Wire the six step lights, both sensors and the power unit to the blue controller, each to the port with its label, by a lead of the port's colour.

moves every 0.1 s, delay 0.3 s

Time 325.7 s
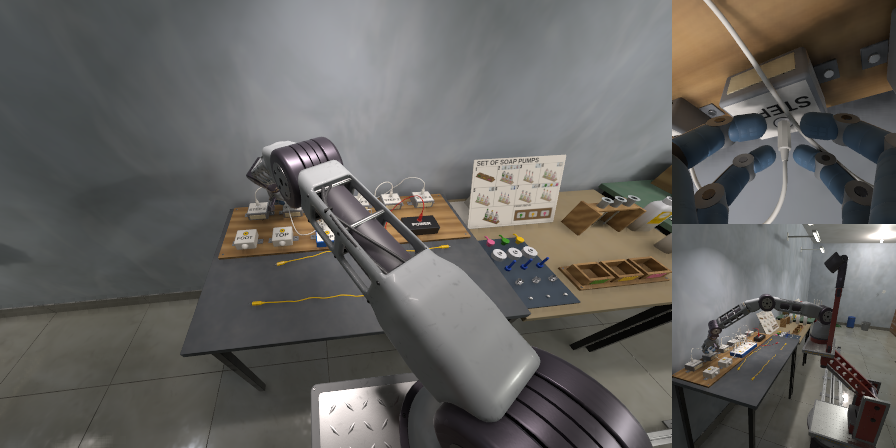C545 R450653436515586549404500529023t518481631i518519630m482514646r482486646e490556337 E494545

hold
hold
R498491495
R496481490
R495469487
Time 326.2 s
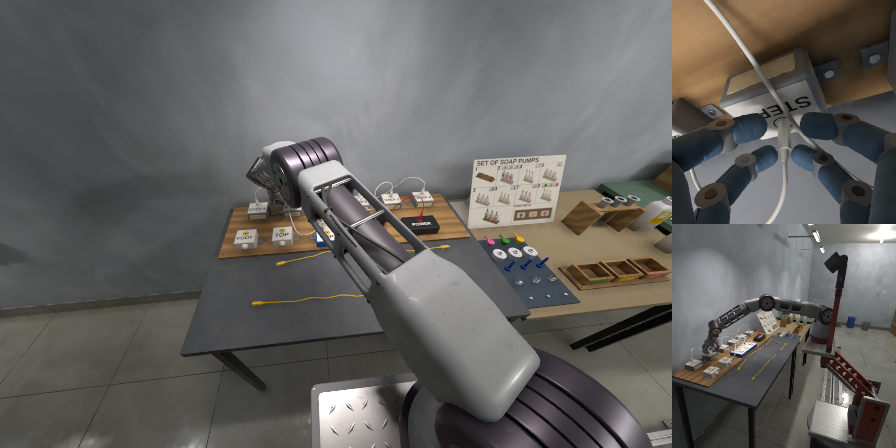C545 R450653436515586549404500529022t518481631i518519630m482513646r482487646e490556337 E494545

R496465486
R498466488500499500500
R502473492500499498500
R514477491497497494500
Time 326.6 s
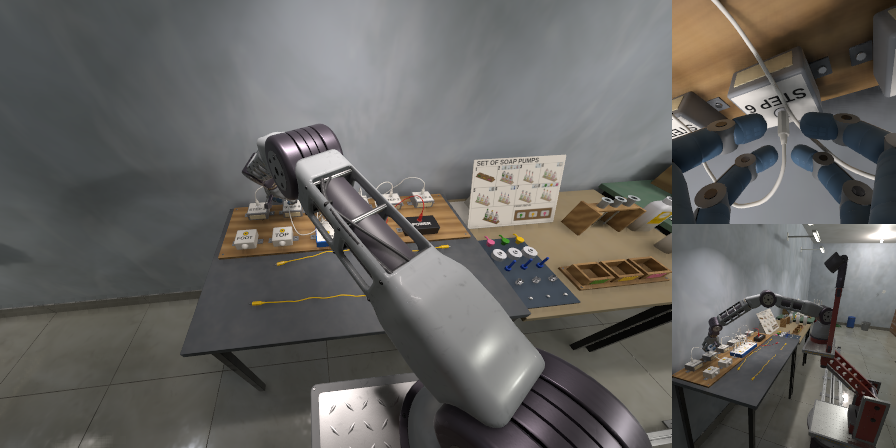C545 R449643432514586550404500529022t518481631i518519630m482513646r482487646e489543333 E494545

R527479489495495491500
R537486488494493488500
R542493486492492486500
R544496485491491486500
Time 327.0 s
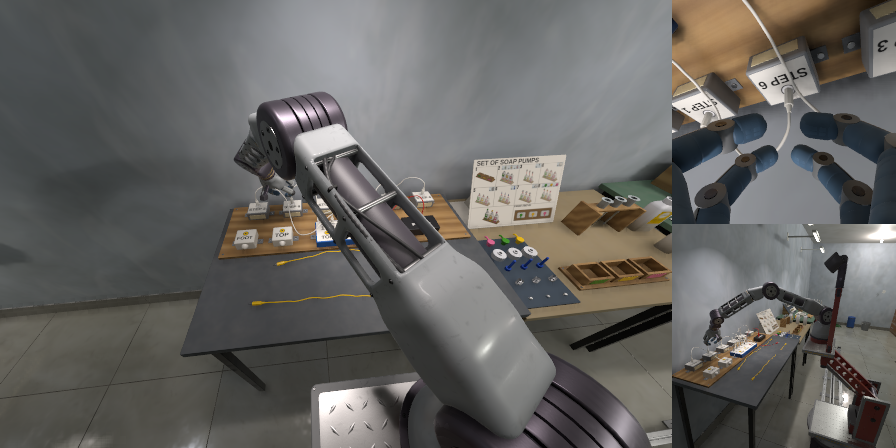C545 R453631427518586548403506525023t518481631i518519630m482513646r482487646e492532330 E494545

R543495484491491486500
R543496483491492486500
R543495482490492487500
R543496481489492487500
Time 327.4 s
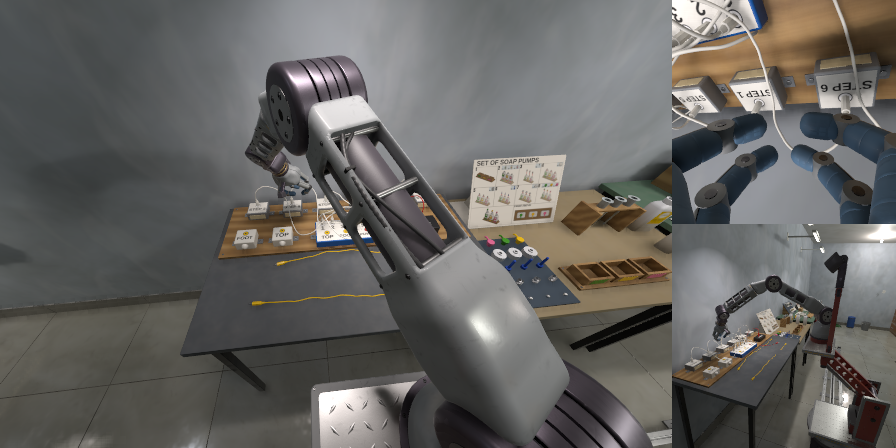C545 R471628421529586542404527510023t518481631i518519630m482513646r482487646e498523328 E494545

R542497481489491487500
R542499481489491488500
R543500481488492488500
R541501482488493488500
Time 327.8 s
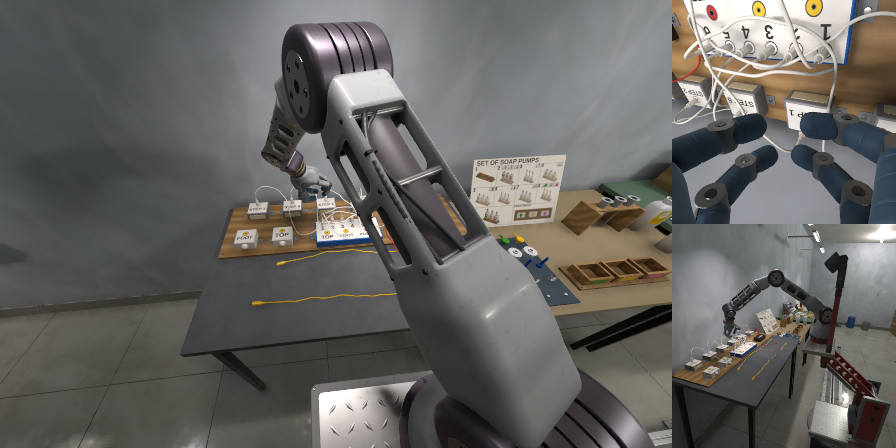C545 R490626413541585534411546493023t518481631i518519630m482513646r482487646e504516327 E494545

R541503482487493489500
R541505483487493490500
R541506484487493490500
R540508484486493490500
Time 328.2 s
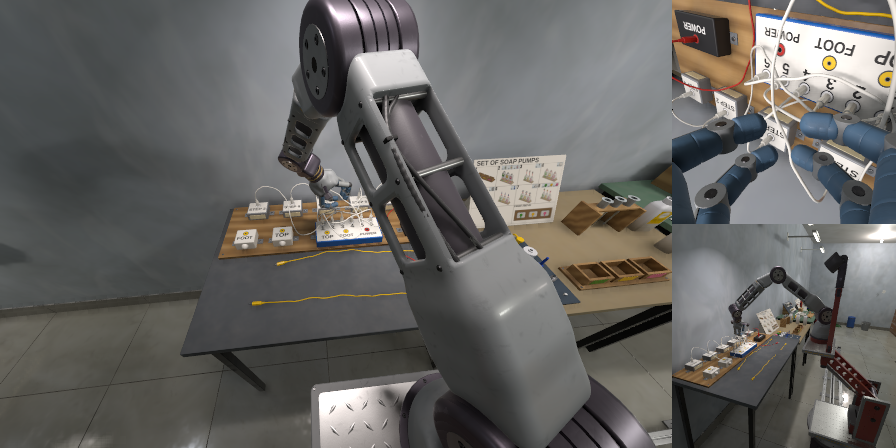C545 R509626405552582525423557473023t518481631i518519630m482513646r482487646e510512327 E494545

R540509484485493490500
R539511484485494491500
R539511484485494492500
R538513484484494492500
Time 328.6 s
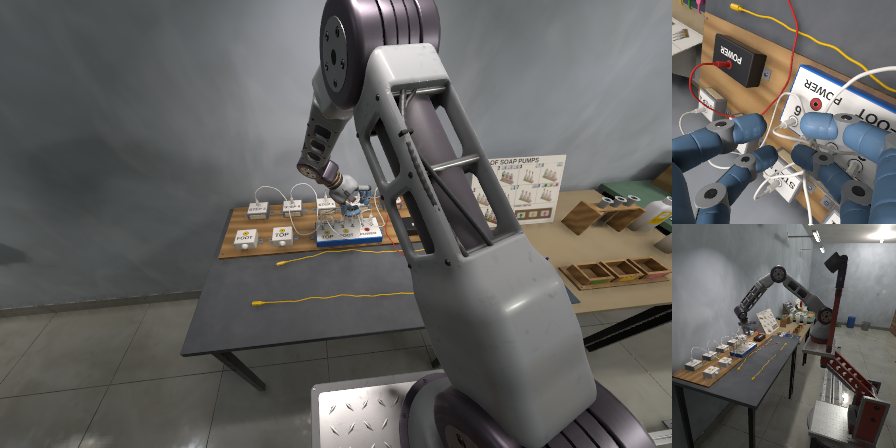C545 R528629397562577515436560453023t518481631i518519630m482513646r482487646e516512330 E494545

R538514485484494493500
R537516485484495493500
R537516484483495494500
R536517484483495494500
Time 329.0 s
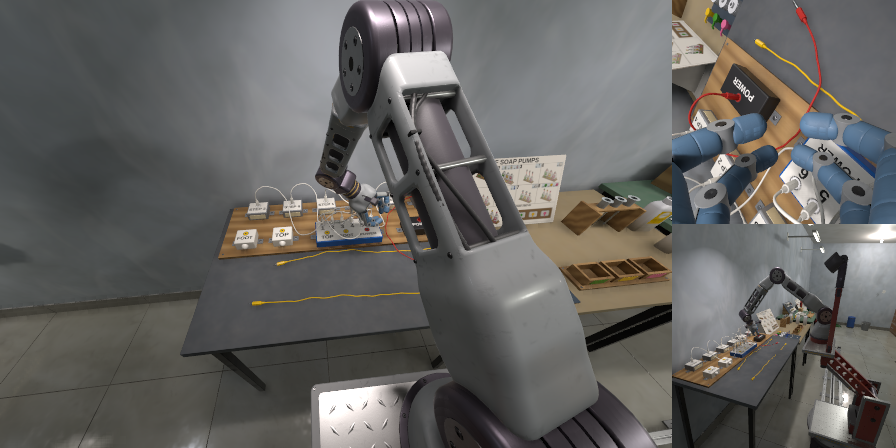C545 R545634390570571503448554434023t518481631i518519630m482513646r482487646e521515334 E494545

R536516483483496495500
R534516483483496496500
R534515482482496496500
R533515481482496496500
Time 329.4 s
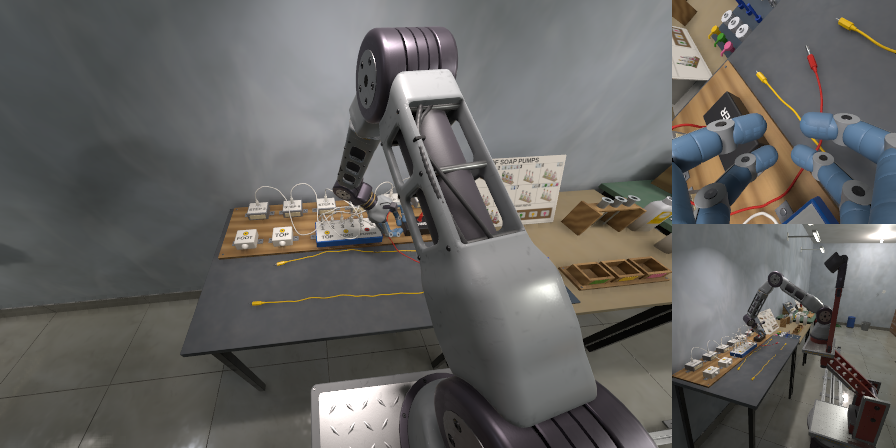C545 R561641383576564492458539418023t518481631i518519630m482513646r482487646e527522340 E494545

R532516480483496497500
R529519480483496498500
R526523483485497499500
R517524488490498499500
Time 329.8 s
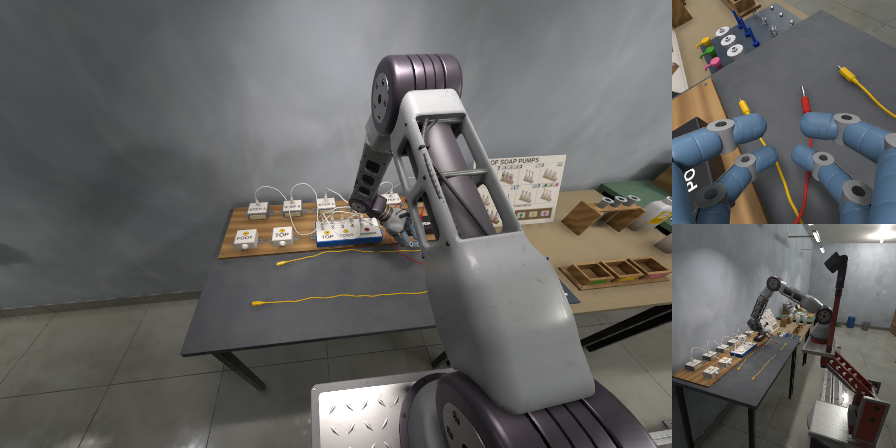C545 R576648375580556480465518408023t518481631i518519630m482513646r482487646e534529345 E494545

R508521494495499499500
R502513498
hold
hold
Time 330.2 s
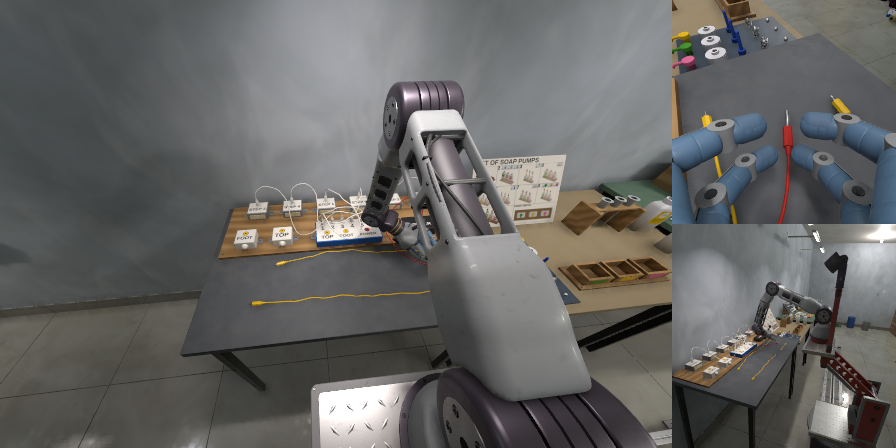C545 R586657368582550474469501405023t518481631i518519630m482513646r482487646e539539350 E494545

R499500500
hold
hold
R504504499500500501500
R508509498
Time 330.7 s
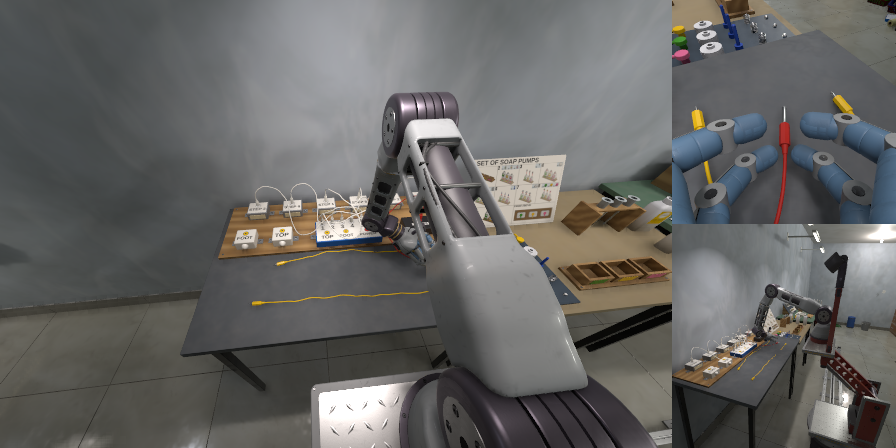C545 R586659368583550473469500405023t518481631i518519630m482513646r482487646e539540350 E494545

R508513497
R506513498
R505511498
R503509499
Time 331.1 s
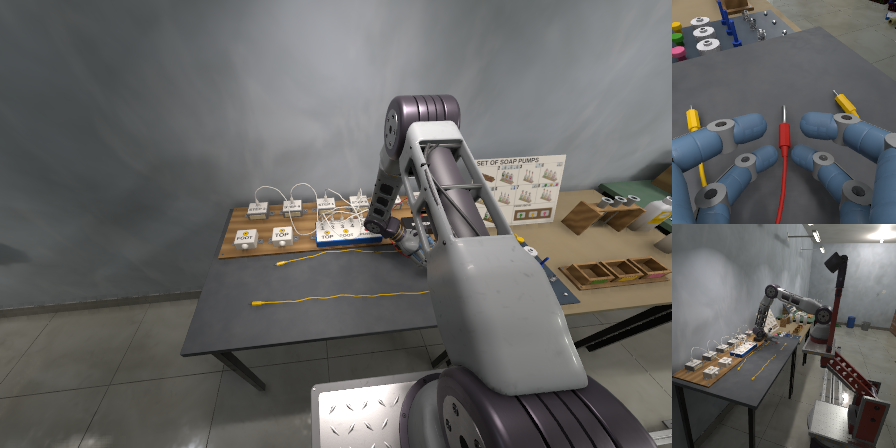C545 R588663367582550473469500405023t518481631i518519630m482513646r482487646e540543351 E494545

R502506499
R503503499
hold
hold
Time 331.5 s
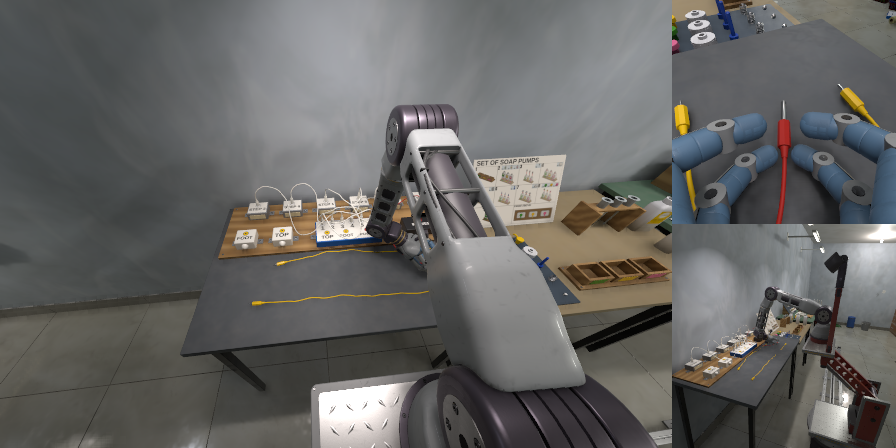C545 R590667367582550473469500405023t518481631i518519630m482513646r482487646e542546352 E494545

Rm500499501r500500501
hold
Rm500493501r500507501
Rm500489500r500511500
Rm500488499r500512499
Rm500486497r500513497
Rm500486494r500514495
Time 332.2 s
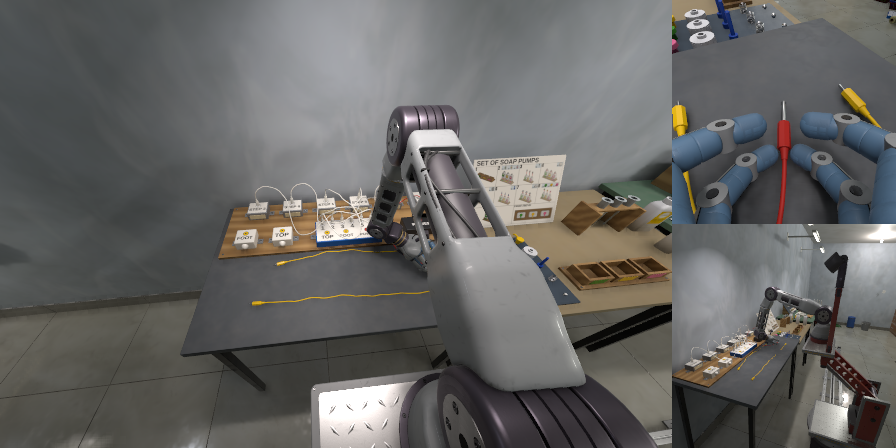C545 R590667367582550473469500405023t518481631i518519630m482511648r482489647e542546352 E494545

Rm500488494r500513493
Rm500493495r500509495
Rm500496496r500505496
Rm500498496r500503496
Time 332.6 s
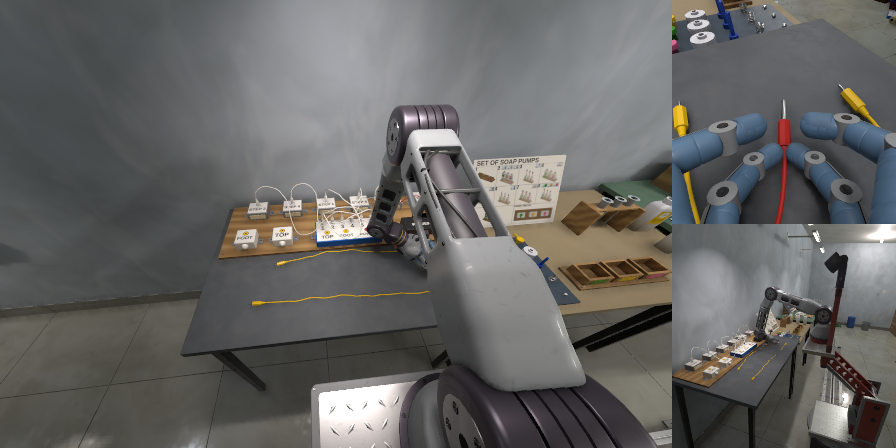C545 R590666367582550473469500405022t518481631i518519630m482509649r482491649e542546352 E494545

Rm500497496r500502496
Rm500494495r500503496
hold
hold
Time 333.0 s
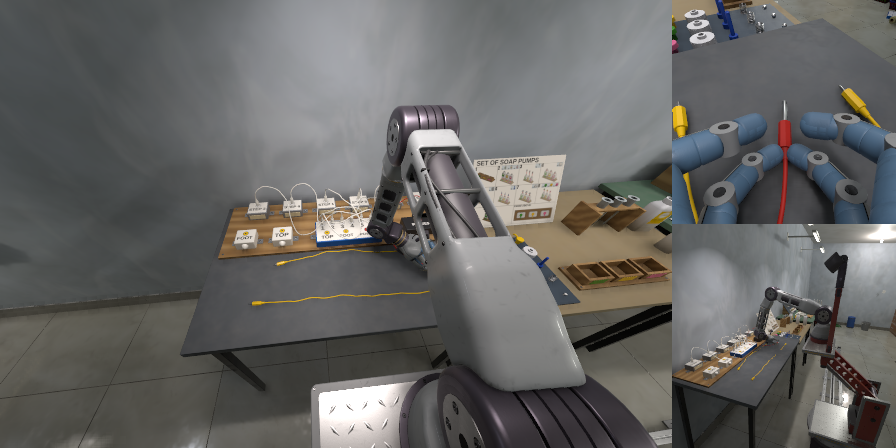C545 R590667367582550473469500405022t518481631i518519630m482510647r482491647e542546352 E494545

hold
Rm500483490r500517490
Rr500518490
Rr500517491
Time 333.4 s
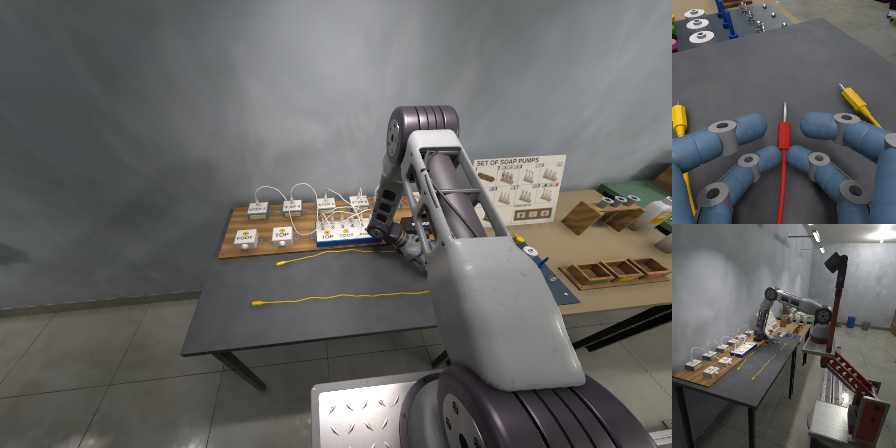C545 R590667367582550473469500405023t518481631i518519630m482509644r482490645e542546352 E494545

hold
hold
hold
hold
hold
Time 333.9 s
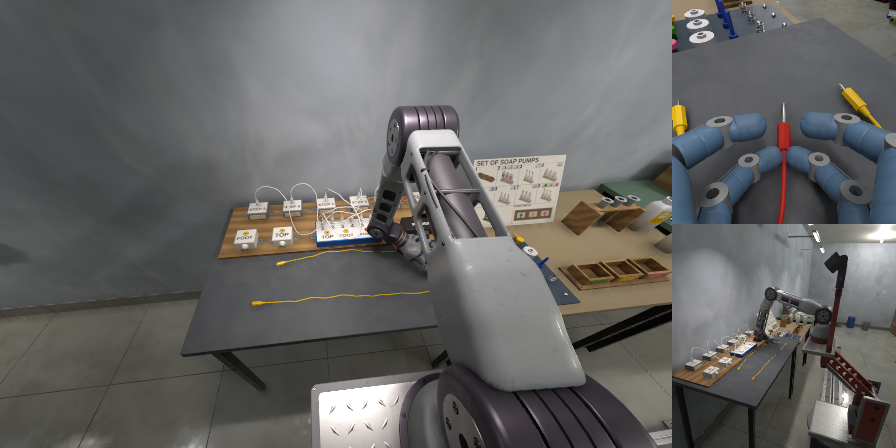C545 R590667367582550473469500405023t518481631i518519630m482508644r482491644e542546352 E494545

hold
R500494500
R500487500
R500479500
R500475500
R500477500
R500484500
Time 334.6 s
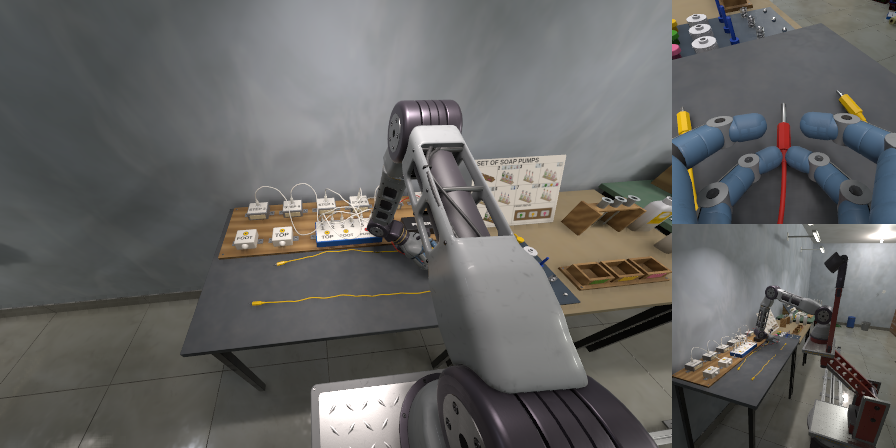C545 R590662367582550474469500405023t518481631i518519630m482508644r482491644e542541351 E494545

R500492500
R500497500
hold
hold
